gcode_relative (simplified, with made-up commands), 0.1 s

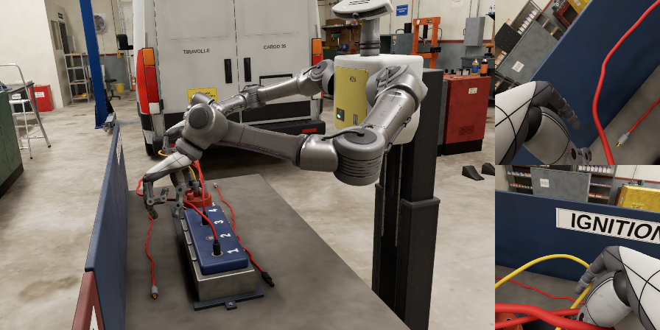R 694 -218 202, 6 47 -88, 99 -11 1, 19, tips 15 26 134, 16 76 136, 6 47 81, -11 43 72. L 777 329 222, 5 17 -98, -98 19 -2, 18, tips 15 -27 134, 17 -75 135, 7 -47 80, -11 -43 71. Base. Camera 809 1255 604, -24 -93 -29, -96 26 -5

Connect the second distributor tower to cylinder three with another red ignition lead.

T1 G91 G1 X-1.5 Y3.9 Z5.8 A4.0 B-0.1 C-0.2 S18.9
T2 G91 G1 X0.0 Y0.0 Z0.0 A0.0 B0.0 C0.0 S17.8
